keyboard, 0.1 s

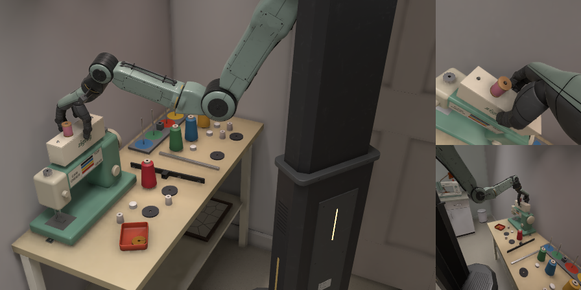R -440 809 1355, 0 100 0, -91 0 42, 52, tips 20 20 149, 31 91 150, 8 91 149, -13 52 67. Base. Camera 1102, 0 54 84, 100 0 0

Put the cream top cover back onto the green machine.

> f3 x15
